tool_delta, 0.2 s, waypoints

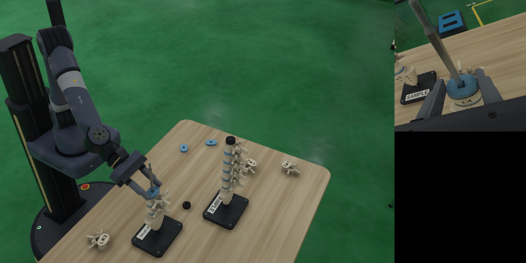R -138 867 787, 74 53 -42, -50 1 -86, 47. Base. Camera 1089, 0 63 77, 100 0 0

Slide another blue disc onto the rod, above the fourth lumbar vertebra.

R499500500500500500494 B500500500
